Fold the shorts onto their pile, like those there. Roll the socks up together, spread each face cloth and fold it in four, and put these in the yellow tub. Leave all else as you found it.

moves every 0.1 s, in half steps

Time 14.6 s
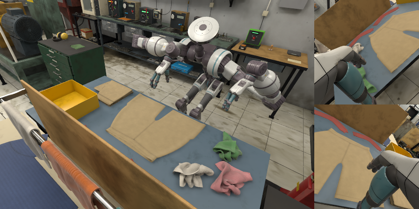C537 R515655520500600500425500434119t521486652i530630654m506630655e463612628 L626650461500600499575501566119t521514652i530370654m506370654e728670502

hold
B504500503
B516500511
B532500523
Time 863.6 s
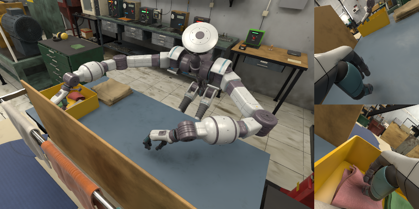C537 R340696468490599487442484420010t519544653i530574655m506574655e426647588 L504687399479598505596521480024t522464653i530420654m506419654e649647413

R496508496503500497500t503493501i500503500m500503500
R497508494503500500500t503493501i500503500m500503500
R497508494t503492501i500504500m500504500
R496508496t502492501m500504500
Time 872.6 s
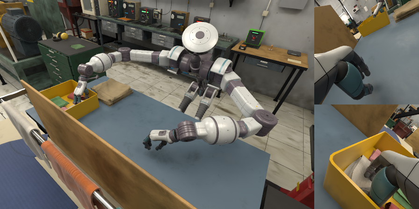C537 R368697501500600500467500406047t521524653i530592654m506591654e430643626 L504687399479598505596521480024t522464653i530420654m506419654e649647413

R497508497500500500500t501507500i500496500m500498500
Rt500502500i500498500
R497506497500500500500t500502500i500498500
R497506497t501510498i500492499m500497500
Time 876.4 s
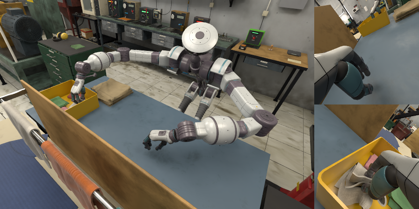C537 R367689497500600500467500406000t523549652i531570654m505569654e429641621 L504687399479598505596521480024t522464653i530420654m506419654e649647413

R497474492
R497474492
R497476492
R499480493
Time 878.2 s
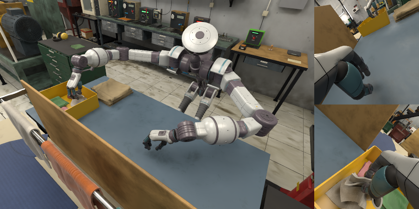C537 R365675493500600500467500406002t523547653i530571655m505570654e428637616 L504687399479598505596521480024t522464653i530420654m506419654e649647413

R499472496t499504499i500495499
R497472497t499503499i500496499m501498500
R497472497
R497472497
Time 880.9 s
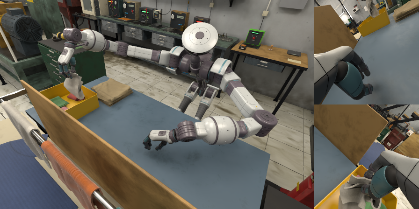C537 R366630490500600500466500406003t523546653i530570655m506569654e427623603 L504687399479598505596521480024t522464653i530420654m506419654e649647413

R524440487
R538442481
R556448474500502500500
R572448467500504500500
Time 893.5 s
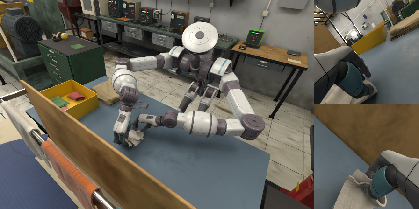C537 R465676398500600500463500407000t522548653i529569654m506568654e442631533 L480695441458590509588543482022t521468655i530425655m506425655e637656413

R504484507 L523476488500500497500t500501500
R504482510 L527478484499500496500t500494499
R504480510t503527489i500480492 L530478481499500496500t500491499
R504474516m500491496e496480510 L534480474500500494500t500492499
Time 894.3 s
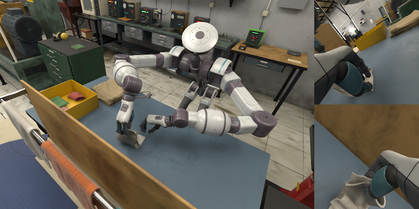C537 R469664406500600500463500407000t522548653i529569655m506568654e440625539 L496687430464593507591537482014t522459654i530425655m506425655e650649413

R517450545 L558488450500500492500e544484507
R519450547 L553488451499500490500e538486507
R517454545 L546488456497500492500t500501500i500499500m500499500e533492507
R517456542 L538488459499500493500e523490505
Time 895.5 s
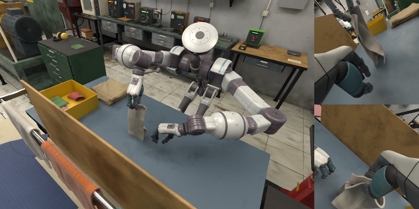C537 R479641431500600500463500407000t522548653i529569655m506568654e435613555 L514682407475597505595525480019t521462654i530423655m506422655e662645416

R507488515 L504500487500500497500
R504494507
hold
hold
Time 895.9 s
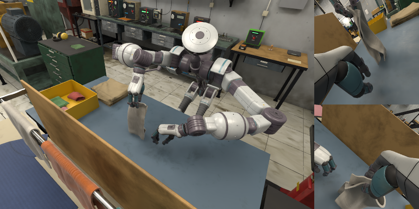C537 R480640432500600500463500407000t522548653i529569655m506568654e434613556 L515682406476597505595524480019t521462654i530422655m506422655e662645416

hold
hold
hold
hold
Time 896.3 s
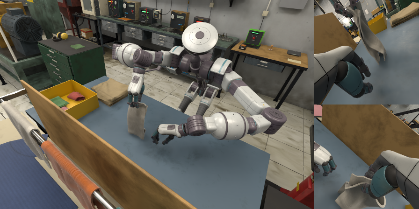C537 R480640432500600500463500407000t522548653i529569655m506568654e434613556 L515682406476597505595524480019t521462654i530422655m506422655e662645416

hold
hold
hold
hold
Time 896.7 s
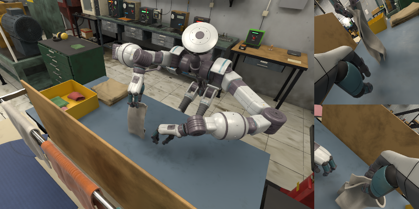C537 R480640432500600500463500407000t522548653i529569655m506568654e434613556 L514682406476597505595524480019t521462654i530422655m506422655e662645416

hold
hold
hold
R497500492
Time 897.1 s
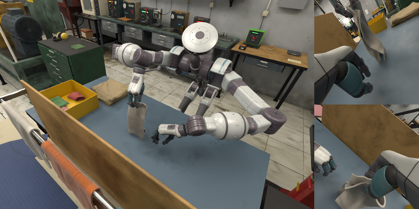C537 R480640432500600500463500407000t522548653i529569655m506568654e434613556 L514682406476597505595524480019t521462654i530422655m506422655e662645416

R493500482
R487504468
R484506459
R480512452e511502472
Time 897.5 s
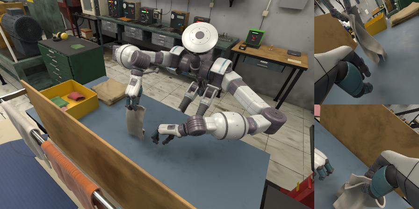C537 R477640426500600501463501407000t522548653i529569655m506568654e436613552 L515682406476597505595524480019t521462654i530422655m506422655e662645416

R480514449e511502472
R478518448e512506467
R480520446497500500500e512510467
R480528446496500501500
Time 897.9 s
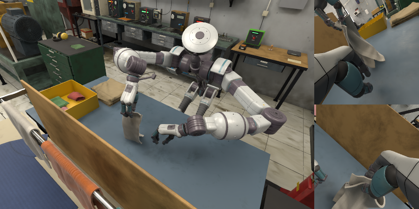C537 R473644415500600501463501407000t522548653i529569655m506568654e438614545 L515682406476597505595524480019t521462654i530422655m506422655e662645416

R480532446494500503500
R481536448493500504500
R478540448492500503500
R480542449492500503500
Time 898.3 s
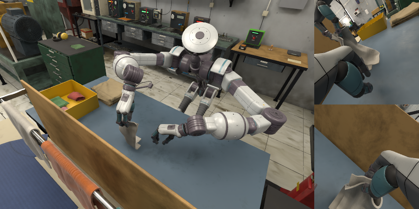C537 R469651404499600496464496407000t522548653i529570655m506568654e440619539 L515682406476597505595524480019t521462654i530422655m506422655e662645415

R480542452492500503500e507522482
R481542453e510518479
R483544455494500503500e511518477
R484546456
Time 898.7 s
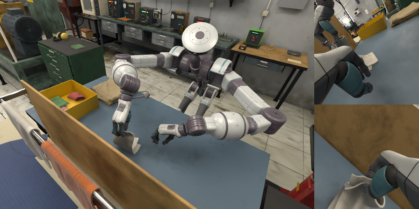C537 R465660395497600493464492407000t522548653i529570655m506568654e443623534 L515682406476597505595524480019t521462654i530422655m506422655e662645416

R483546458496500501500
R483548461496500501500
R483546463
R488544466
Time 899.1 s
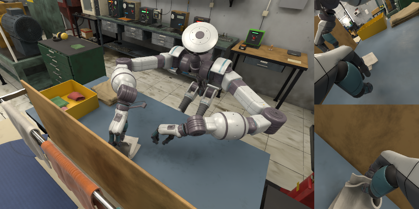C537 R462669387497600492464491407000t522548653i529570655m506568654e445629529 L514683406476597505595524480019t521462654i530422655m506422655e662644416

R488540469
R488538472
R490538473
R491536475500500500500e514512477
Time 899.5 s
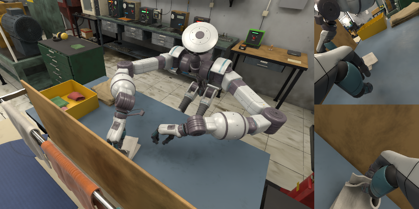C537 R460677381496600492464491407000t522548653i529570655m506568654e448633524 L515682406476597505595524480019t521462654i530422655m506422655e662644416

R490536476501500499500e514510480
R491528480503500500500
R494524486
R497518492501502499500
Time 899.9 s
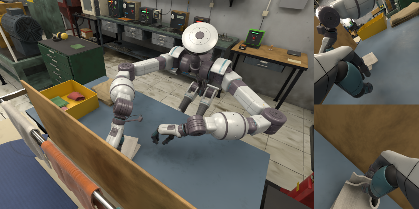C537 R458683377497600493464493407000t522548653i529570655m506568654e451635521 L515682406476597505595524480019t521462654i530422655m506422655e662645416

R497512494
R499504496500500500500
hold
hold
hold
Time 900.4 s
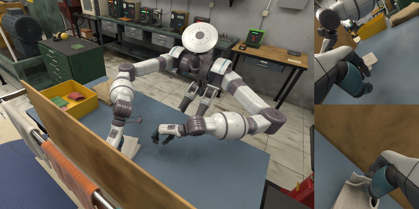C537 R458684377497600494464493407000t522548653i529570655m506568654e452636520 L515682406476597505595524480019t521462654i530422655m506422655e662645416

hold
Rt502525490i500482492 L487502502500500503500
Rt501518494i500486495m500494498 L473504502501500504500m500501500
Rt501513495i500489496m500496498 L456508505501500507500
Rt500511497i500491497m500497499 L445510505501500507500t500499500i500501500m500502500e463510492
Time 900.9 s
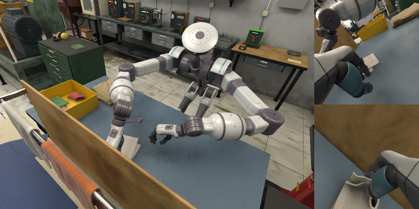C537 R458684377497600494464493407001t522548653i529570655m505568654e452636520 L510683406473596506594527481019t521462653i530422655m506423655e659646415

Rt500509498i500492498 L439514508501500510500e458512492
Rt500507498i500493498m501498499 L438512506501500510500t500498500i500502500e459514493
Rt500506498 L442516508501500510500m500501500e460520495
Ri500494498 L446516506501498510500t500498500i500502500m500501500e462522496
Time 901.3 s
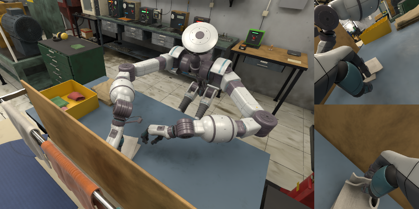C537 R458684377497600494464493407002t522547653i529570655m506568655e452636520 L499685408468595507593532481016t521460653i530424655m506424655e649649413

Rt500506498 L451516507501498510500e469522497
Rt499505498 L455516509501500510500e470520499
Rt499505499m500498500 L456518510500500508500
L458518512500500508500
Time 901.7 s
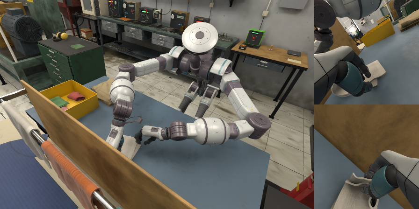C537 R458684377497600494464493407002t522546653i530570655m506568654e452636520 L488689409462592508590539482013t522459653i530426655m506425655e643653413

Ri500495499 L462520510500500508500
Rt499505499 L465520507500500508500
L473522507
L480520506501500504500
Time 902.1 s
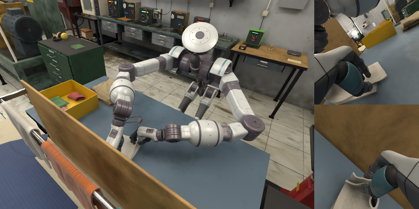C537 R458684377497600494464493407002t522546654i530570656m506568655e452636520 L480693411458590509588543481013t522459653i530426655m506425655e637658413

Rm500497499 L490518504
L494520503
L497516500
L500514500
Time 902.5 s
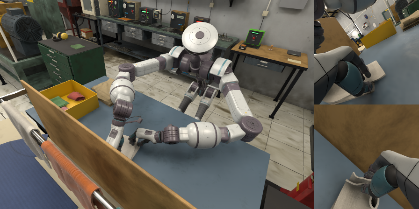C537 R458684377497600494464493407002t522546654i530570656m506567655e452636520 L479696412457590510588544482013t522458653i530426655m506425655e636661414

L500510500e503500500
L500512500t500502500e501496499
L500510503e503500500
L501508507t500505501e503500500
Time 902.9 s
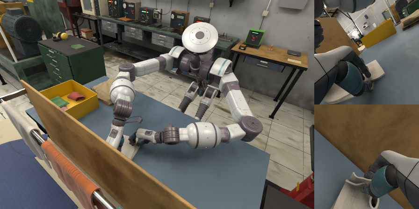C537 R458684377497600494464493407002t522546654i530570656m506567655e452636520 L479697412457590509588544482009t522455652i530426655m506425655e636660414

L503508511
L506508514t500507502
L507508515t500508502
L507508518
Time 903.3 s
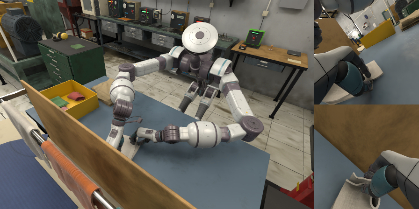C537 R458684377497600494464493407002t522546654i530570656m506567655e452636520 L479697414457590509588544482009t521455652i530426655m506425655e638660413

L506508520t501509502
L507508518t501510502
L509508520
L509510520t502510503
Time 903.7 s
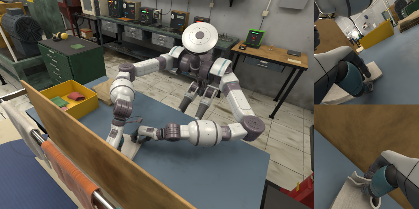C537 R458684377497600494464493407002t522546654i530570656m506567655e452636520 L481697418457590509588544482012t520457652i530426655m506425655e639659413

L507510518
L507510518
L507512518t503509502
L509512520
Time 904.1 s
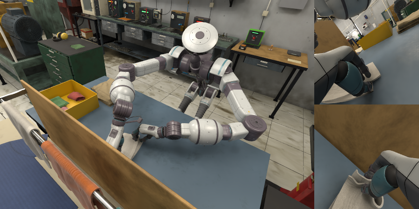C537 R458684377497600494464493407002t522546654i530570656m506567655e452636520 L482697421457590509588544482013t520458653i530426655m506425655e641658413

L506512520e508492500
L504512516e506494500
L503512511t503510502
L503512508
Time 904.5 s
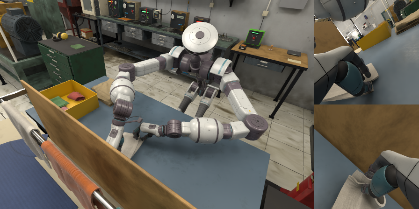C537 R458684377497600494464493407002t522546654i530570656m506567655e452636520 L483697424457590509588544482013t521458653i530426655m506425655e642657413

L503512506
hold
Lt503510501
hold
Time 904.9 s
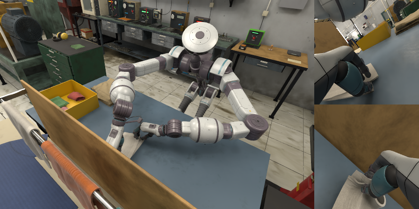C537 R458684377497600494464493407002t522546654i530570656m506567655e452636520 L484697424457590509588544482013t521458653i530426655m506425655e642656413

hold
hold
R500500503t500508498i500493498 L499506501500500497500
R501500504t501517494i500487495m500494497 L499502501500500494500i500499500
R501500507t502527490i499481492m501491495 L499496501500500492500
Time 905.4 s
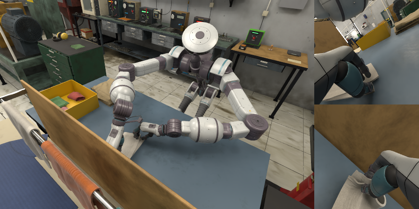C537 R458684377497600494464493407001t522547654i530569656m506567655e451636520 L483696425458590509588543481016t523461653i530425655m506425655e642656413

R503502508t503532486i499478490m501489494 L499494501499500490500t500508502i500498500m500498500
Rt502531487 L497492500496500490500
R503500503 L496494501494500489500t499505501i500497500m500497500
Rt502530487i495481491 L496494504491502489500
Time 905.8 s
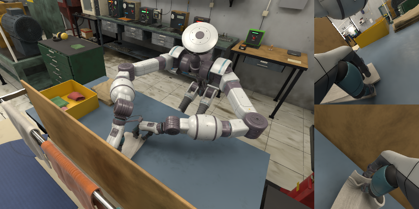C537 R459684379497600494464493407000t523548653i535566655m506567655e450636521 L483695425464593507591536481025t523468655i530423655m506423655e639652412

Ri494481492 L496494504490502490500t499500500
L496496504487504490500t499500499i500497500m500497500
Ri497480491 L494496506483506492500t499495499i500499500m500499500
L494496509480508492500t499499499i500496500m500496500e482468496
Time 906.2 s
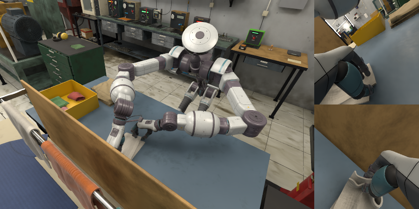C537 R459684379497600494464493407000t522549653i531567655m506566654e450636521 L483695425471596499593528475027t522468654i530420655m506420655e635647412

L494496509479508493500t500498499i500499500m500499500
L496496507476508493500t500503500i500496500m500496500
L496498507474510495500t500500499i500499500m500499500
R500500500 L496500510476510496500t500503500i500496500m500496500
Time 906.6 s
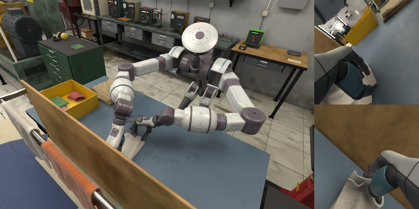C537 R459684379497600494464493407000t522548653i533567655m506566654e450636521 L482694426474595485592520466030t521468653i530417655m506417655e631642411

L494500509479510496500t500501500i500499500m500499500
L496500507483508497500t500503500i500497500m500497500
L499500504487506499500
L500500503493502499500t500502500
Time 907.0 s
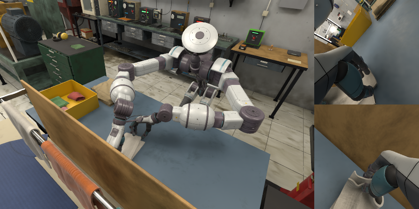C537 R459684379497600494464493407000t522548653i533567655m506566654e450636521 L481694427475594476590514459035t521469653i530414655m506414655e629640411

hold
L500500500
hold
hold
L501500496500506500500t500501500i500499500m500499500
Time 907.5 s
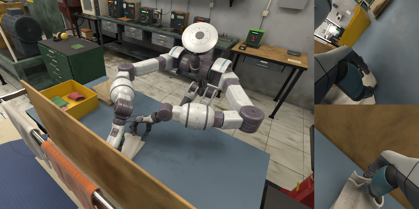C537 R459684379497600494464493407000t522548653i533567655m506566654e450636521 L481694427475593474590512458037t521471653i530413655m506413655e629639411

L504502490500512500500
L507502484499518499500i500499500m500499500
L510504482500520497500t500501500
L508504480500520497500t500502500i500499500m500498500e503504500
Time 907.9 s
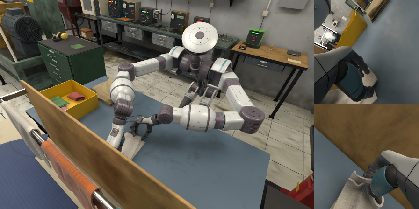C537 R459684379497600494464493407000t522548653i533567655m506566654e450636521 L482694425473593476585511449039t521471653i530412655m506412655e630641411

L507506484500518497500t500501500m500499500
L503506489499512499500t500502500i500498500m500498500
L503510494499508499500
L501512496
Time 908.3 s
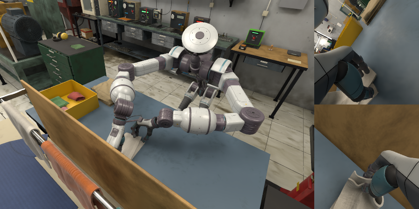C537 R459684379497600494464493407000t522548653i533567655m506566654e450636521 L483695422472593478580510441042t521473653i530411655m506410655e630642411

L501512499
L500512500500500497500
L499512501
L499510501499500499500
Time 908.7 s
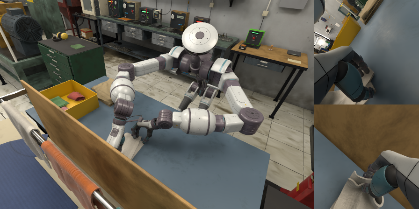C537 R459684379497600494464493407000t522548653i533567655m506566654e450636521 L483698422473594478580509440043t521474653i530410655m506410655e629643411

L500510500t501498500i500502500m500502500
L501510499t501496499i500503499m500502499
L503508497501502501500t502491499i500506499m500503499
L506508497501504501500t503485497i499510498m500505498
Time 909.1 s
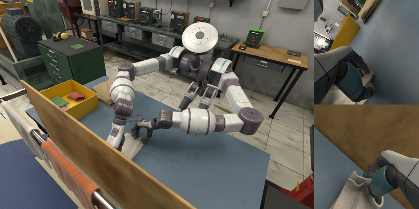C537 R459684379497600494464493407000t522548653i533567655m506566654e450636521 L483698422473594477580508440039t520471653i530412654m506412654e629643411

L506508497501504501500t503479495i499514497m500507498
L506506497501504501500t503478494i500515496m500508498
L504504496503504503500t502484496i500511497m501507499
L504504496503506503500i500507498m501506499
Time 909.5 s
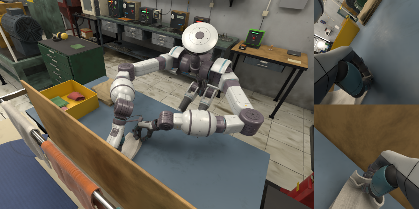C537 R459684379497600494464493407000t522548653i533567655m506566654e450636521 L484699422471593479577510438006t523449648i529426651m506421652e630645411

L504504496i500507499m500505500
L507504496501506501500t501495499
L507504496501506501500m500503500
L507504496503508503500t500496499
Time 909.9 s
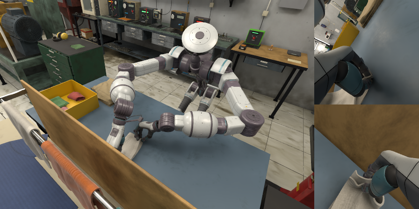C537 R459684379497600494464493407000t522548653i533567655m506566654e450636521 L485699421469593481575512435003t523449649i529427653m506425652e632647411

L506504497503508503500m500502500
L506504497504508501500
L504504496503508500500t500496499i500507498e501506501
L503504497501506501500i500507499
